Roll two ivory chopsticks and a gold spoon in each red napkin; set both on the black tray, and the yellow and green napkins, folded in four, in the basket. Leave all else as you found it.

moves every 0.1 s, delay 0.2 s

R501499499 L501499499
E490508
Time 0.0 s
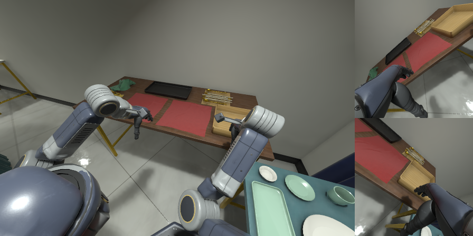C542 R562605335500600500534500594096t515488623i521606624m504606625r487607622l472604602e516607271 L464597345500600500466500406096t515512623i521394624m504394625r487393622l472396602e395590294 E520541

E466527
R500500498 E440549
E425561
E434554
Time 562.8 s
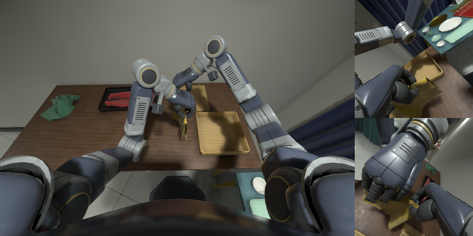C558 R506606347500600495400499492002t516542622i521556624m504561624r487557622l473558609e577593307 L508606320501600500400501491001t515458622i521442624m504440624r487444622l473441609e455618289 E500557

R495499489 L495499489e491502499 B510495501
R496499491 L496500491e493501499 B508496500
R496500492 L496500492e494501499 B506497500
R497500493 L497499494e496500500 B505498500
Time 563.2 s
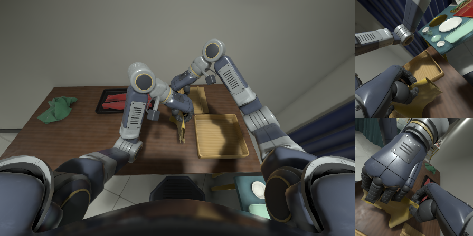C558 R503606342500600495400499492002t516542622i521556624m504561624r487557622l473558609e577595306 L506606315501600500400501492001t515458622i521442624m504440624r487444622l473441609e451619289 E500557

R498499495 L498499496
B501499500
hold
hold
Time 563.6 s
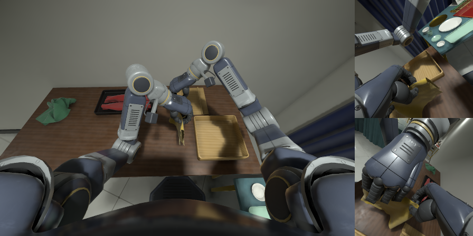C558 R503606340500600495400499492002t516542622i521556624m504561624r487557622l473558609e577596306 L505606314501600500400501492001t515458622i521442624m504440624r487444622l473441609e449620288 E500557

L500499499
hold
hold
hold
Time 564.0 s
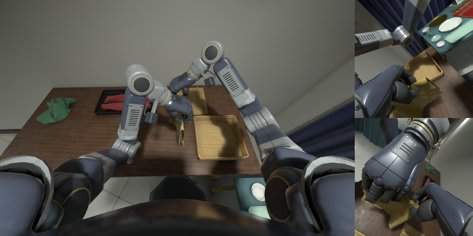C558 R503606340500600495400499492002t516542622i521556624m504561624r487557622l473558609e577596306 L505606314501600500400501492001t515458622i521442624m504440624r487444622l473441609e449620289 E500557

hold
hold
hold
hold
R501501498 L501502498
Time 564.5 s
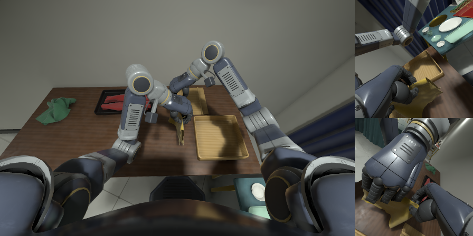C558 R503606340500600495400499492002t516542622i521556624m504561624r487557622l473558609e577596306 L505606314501600500400501492001t515458622i521442624m504440624r487444622l473441609e450620289 E500557

R502504497 L502504497e495501498
R504508496500501500500 L503507495500501500500e492502497
R506510494500502500500 L504510494500502500500e492504495
R508513493500502500500 L507514493500502500500e492505493
R509515493500502500500 L508516493500502500500e491505491
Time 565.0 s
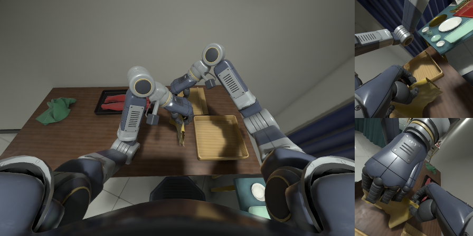C558 R504608340500600495400499492002t516542622i521556624m504561624r487557622l473558609e578598304 L506608313501600500400501492001t515458622i521442624m504440624r487444622l473441609e448620288 E500557

R511517493500502500500 L509517493500502500500e494506489
R512517493500502500500 L510518493500502500500
R513517493500502500500 L511518493501502500500
R513517494500502500500 L512517494501502499500
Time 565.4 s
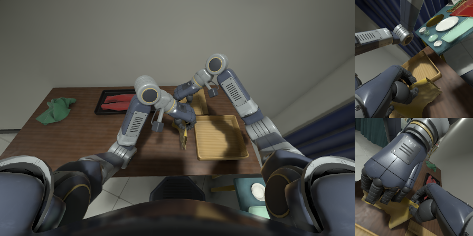C558 R508615337499600495400499495002t516542622i521556624m504561624r487557622l473558609e581603299 L509615311501600500400501495001t515458622i521442624m504440624r487444622l473441609e445623284 E500557

R513516496 L512515495
R514514497 L512514496
R516512498 L514512498
R518510499 L517511499
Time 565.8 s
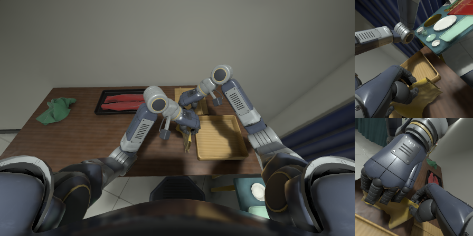C558 R513622335499600495400499498002t516542622i521556624m504561624r487557622l473558609e584609292 L514622309501600500400501498001t515458622i521442624m504440624r487444622l473441609e445626279 E500557

R520509499 L520510499500500500500
R522509499 L522509499
R524509499i499497499 L524508499
R525509499 L525509499
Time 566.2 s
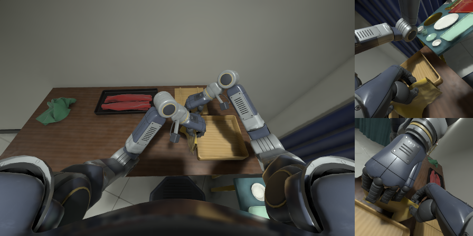C558 R521627335499600495400499498002t516542622i521556624m504561624r487557622l473558609e586612286 L522628308501600500400501498001t515458622i521442624m504440624r487444622l473441609e447626278 E500557

R524509499 L524509499
R523510499e509502489 L523509499e512498503
R522510499 L522510499500500500500
R521511499500500501500 L521511499500500501500
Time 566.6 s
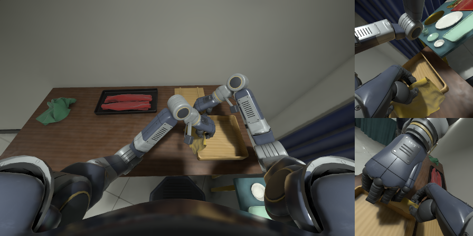C558 R532632335499600495400499498002t516542622i521556624m504561624r487557622l473558609e589614280 L532632308501600500400501498001t515458622i521442624m504440624r487444622l473441609e451625281 E500557

R520512499500500502500 L520512499501500502500
R520512499500500503500 L520513499501500502500
R520512499500500503500 L520513499500500503500
R520513499500500504500 L520513499500500504500
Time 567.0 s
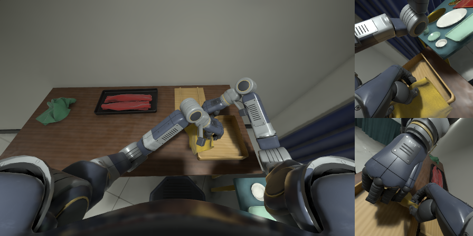C558 R542637335497600495400497498002t516542622i521556624m504561624r487557622l473558609e591616275 L542637308498600500400498498001t515458622i521442624m504440624r487444622l473441609e456623283 E500557

R519513499500500504500 L519512499500500504500
R518511499500500504500 L517511499500500503500
R516510499500500504500t500504499 L516510499501500503500
R515510499501500504500 L516510499501500504500
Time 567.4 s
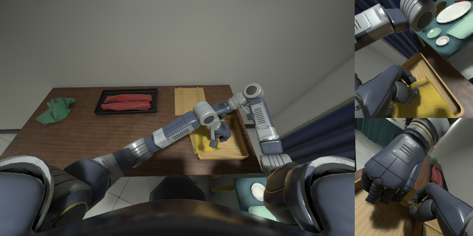C558 R550643335491599495400491498002t516542622i521556624m504561624r487557622l473558609e592618270 L551643308492600500400492498001t515458622i521442624m504440624r487444622l473441609e462620286 E500557

R515510499501500504500r500499500 L515510499500500505500
R515510499500500504500i500496499m500499500l500499500 L514510499500500505500
R515510499500500505500 L514510499500500504500
R514509499500500505500 L514509499500500504500
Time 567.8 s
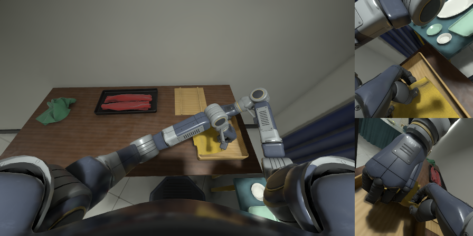C558 R558647335484599495401484498002t516542622i521557624m504561624r487556622l473558609e592619268 L558648308486599500401486498001t515458622i521442624m504440624r487444622l473441609e469616289 E500557

R512508499500500505500 L513508499500500505500
R512508500500500504500e506496501 L512508499501500505500
R513508500500500505500 L512508499501500504500
R513508499500500505500r500499500 L512507499500500505500
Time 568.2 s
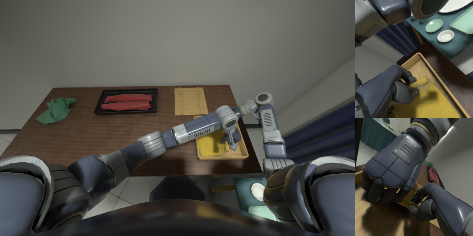C558 R564652335477597495403476498002t516542622i521557625m504560624r487556622l473557609e593618267 L564652308478598499402478499001t515458622i521442624m504440624r487444622l473441609e477611290 E500557

R512507499500500505500 L512507499500500505500
R511506499500500505500 L511507499500500504500
R508505499500500504500 L508505499500500503500
R505503499500500502500 L505502499500500502500
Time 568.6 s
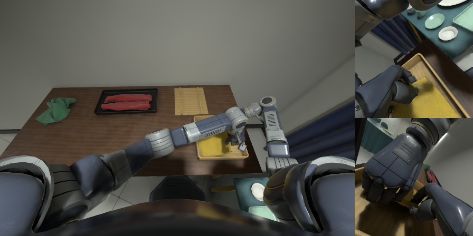C558 R569655335469595495405469498002t516542622i521557625m504560624r487555622l473557609e595617268 L569655309470596500404470499001t515458622i521442624m504440624r487444622l473441609e485606290 E500557

R502501499 L502501499501500501500
hold
hold
hold
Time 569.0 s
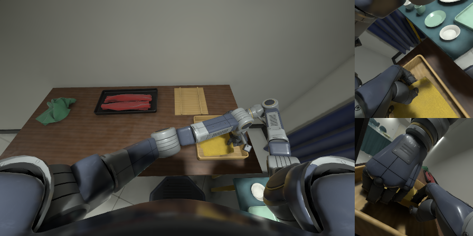C558 R572657335465594495406465498002t516542622i521557625m504560624r487555622l473557609e595616269 L572657309467594500406467499001t515458622i521442624m504440624r487444622l473441609e490602290 E500557

hold
R500501499500500501500 L500501499500500501500
R502503499500500502500 L502503499500500502500
R503505499501500504500 L504506499500500503500
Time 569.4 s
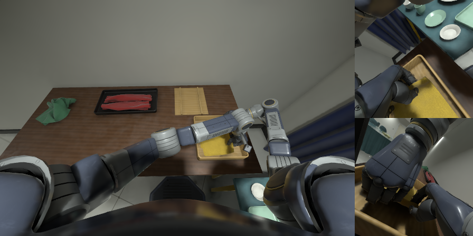C558 R572657335465594495406465498002t516542622i521557625m504560624r487555622l473557609e595616269 L572657309467594500406467498001t515458622i521442624m504440624r487444622l473441609e490602290 E500557

R504507499501500504500 L504507499500500504500
R504506499500500503500 L503505498500500504500
R503504499500500502500 L502503498
R500502499500500501500 L500502499500500501500
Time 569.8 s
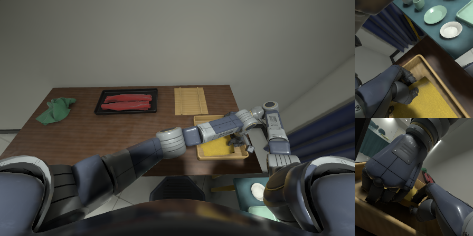C558 R574660335460592495408460498002t516542622i521557625m504560624r487555622l473557609e595615270 L574660309462592500408462499001t515458622i521442624m504440624r487444622l473441609e495599288 E500557

L499500499
R499499499
hold
hold
